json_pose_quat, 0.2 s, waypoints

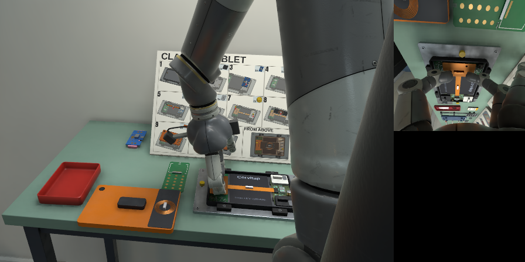R 467 -66 31, -10 -22 -97, 89 -45 1, 26, tips 0 -26 157, 30 125 157, 0 24 160, -30 125 157. Base. Camera -76 219 476, 82 -33 -46, -37 -93 2
{"arm": {"position": [0.467, -0.066, 0.031], "rotation": [0.066, 0.844, 0.522, -0.102], "gripper": 0.026, "thumb": [0.000, -0.026, 0.157], "index": [0.030, 0.125, 0.157], "middle": [0.000, 0.024, 0.160], "ring": [-0.030, 0.125, 0.157]}, "base": [0.000, 0.000, 0.000]}

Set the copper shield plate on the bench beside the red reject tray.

{"arm": {"position": [0.467, -0.066, 0.032], "gripper": 0.016, "thumb": [0.000, -0.021, 0.157], "index": [0.030, 0.124, 0.157], "middle": [0.000, 0.019, 0.160], "ring": [-0.030, 0.125, 0.156]}}
